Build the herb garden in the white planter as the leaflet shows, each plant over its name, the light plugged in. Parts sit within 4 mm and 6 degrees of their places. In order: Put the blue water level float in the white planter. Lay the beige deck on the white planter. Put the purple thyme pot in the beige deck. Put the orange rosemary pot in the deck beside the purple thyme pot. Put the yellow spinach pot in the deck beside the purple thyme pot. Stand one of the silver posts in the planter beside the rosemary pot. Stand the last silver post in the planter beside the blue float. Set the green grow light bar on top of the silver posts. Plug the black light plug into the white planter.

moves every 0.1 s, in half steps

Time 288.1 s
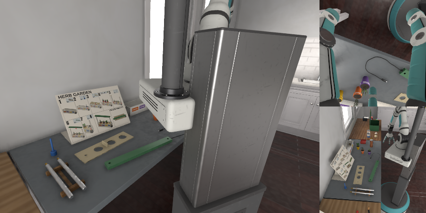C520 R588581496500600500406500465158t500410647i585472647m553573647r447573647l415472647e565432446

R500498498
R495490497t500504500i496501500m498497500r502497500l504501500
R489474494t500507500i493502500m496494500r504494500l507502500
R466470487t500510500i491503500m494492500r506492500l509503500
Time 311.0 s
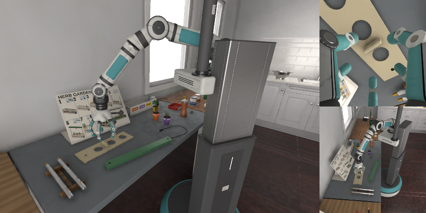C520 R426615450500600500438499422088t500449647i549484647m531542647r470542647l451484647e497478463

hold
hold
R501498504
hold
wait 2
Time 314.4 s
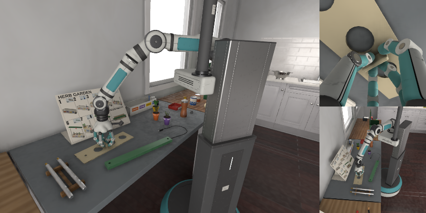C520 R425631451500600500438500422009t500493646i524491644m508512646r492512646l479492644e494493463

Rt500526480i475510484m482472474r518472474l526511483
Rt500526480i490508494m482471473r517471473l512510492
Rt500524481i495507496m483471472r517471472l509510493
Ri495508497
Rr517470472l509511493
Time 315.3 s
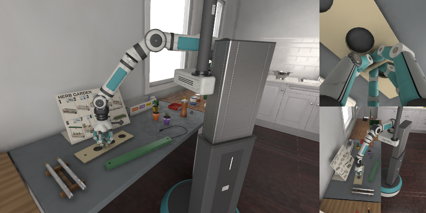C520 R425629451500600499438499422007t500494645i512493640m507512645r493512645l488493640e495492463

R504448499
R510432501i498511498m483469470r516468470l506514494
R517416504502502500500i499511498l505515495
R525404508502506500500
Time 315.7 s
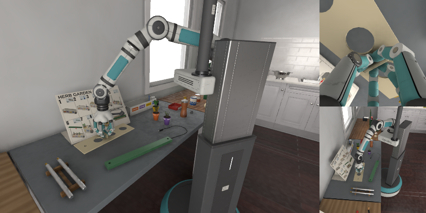C520 R428613451499600500437500422007t500494645i512493640m507512645r493512645l488494641e497478463

R533402519500514500500t500526479i499512498m483468469r515468470l504516495
R541408532500524498500
R545416544500536498500i501513498m484468469l503517495
R545424556500542500500
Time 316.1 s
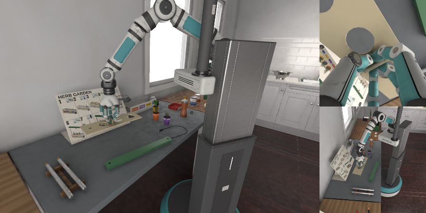C520 R436594459499600500422499438007t500494645i513493640m507512645r493513645l488494641e504458467

R544432566500546500500
R545440572500550498500t500526478i502514499m485468469r514467469l502518495
R544446578500552498500
R543450585500552498500i503514500m485467469r514466469l501519496
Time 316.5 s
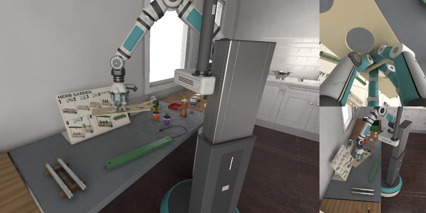C520 R446581475499600500404499471007t500494645i513494640m507513645r493513645l488494641e513443476

R539454587500552498500
R537460590500554500500l500520496
R535464590500554500500
R534466592500552500500t499527478i503515499m485466468r513465468
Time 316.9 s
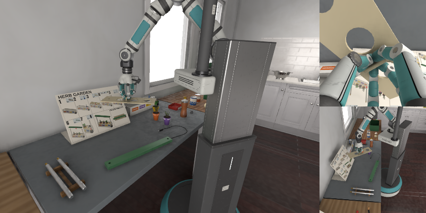C520 R453574492499600499400499507007t500494645i513494640m507513645r493513645l488494641e522435485

R532470594502552498500
R530472597502554498500
R528474597500554500500
R526476597500554500500
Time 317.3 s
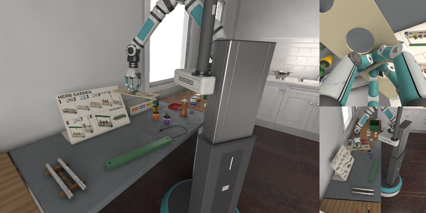C520 R460568517499600499414500551007t500495645i513494640m507513645r493513645l488494641e528431494

R524480597502554500500
R521484600502554500500
R521486600500554500500t499527477m486466467r513464467
R519488600500554500500
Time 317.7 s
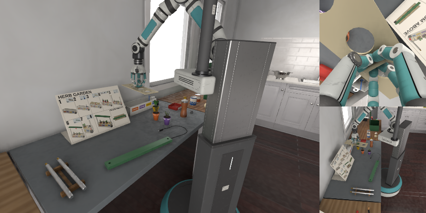C520 R465565539499600499442500582007t500494645i513494640m507512645r493513645l488494641e531432504

R517492601502554500500
R515496601502556500500
R513500601500556500500
R511504600500556500500t499528477m486465467r512464466
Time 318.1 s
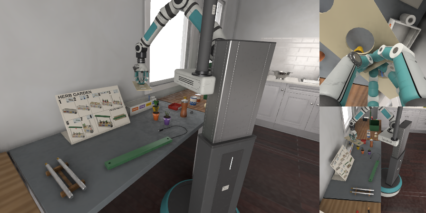C520 R467565559500600499476501597007t500494645i513494640m507513645r493513645l488494641e531436514

R507508600502558500500
R503514601502558500500
R500524597500558500500t499528476i502514499m486465466r512463466
R496532594500558502500
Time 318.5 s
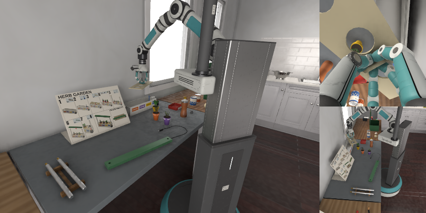C520 R467570584500600499526501596007t500494645i513494640m507512645r493513645l488494641e529446526

R490546586502556502500
R487558577502550500500
R483572561502540500500
R482580545502530500500
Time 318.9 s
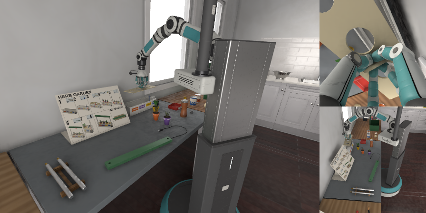C520 R464584600500600499558500581007t500494645i513494640m507512645r493512645l488494641e525465537

R486580526502518502500t499528475m486464465
R490574512
R494558503t499528475l501519496
R498540498t499528475
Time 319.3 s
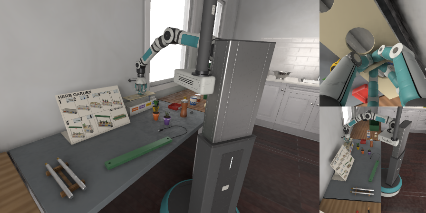C520 R462599603500600500563500578007t500495645i513494640m507512645r493512645l488494641e522481541

R502518498t499529475
Rt499529475
Rt499529475
Rt499529475
Rt499529475
Rt499529475
R502496498t499529475
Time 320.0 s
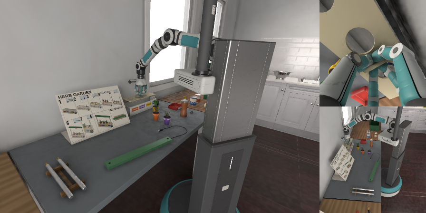C520 R462601603500600500562500578007t500495645i513494640m507512645r493513645l488494641e521482541

R503494495t499529475
Rt499529475
R502496498t499529475
Rt499529475
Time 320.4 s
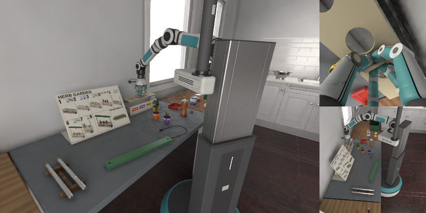C520 R462601603500600500562500578007t500495645i513494640m507512645r493513645l488494641e521482541

Rt499529475
R504498497t499529475
R501502496500502500500t499529475
R501506496502502500500t499529475
R501508496t499529475
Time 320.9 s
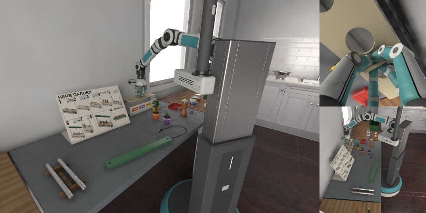C520 R461602602500600501563500578007t500495645i513494640m507512645r493513645l488494641e521483541

R501508496t499529475
R501506496t499529475
R504506497t499529475
R504508497t499529475
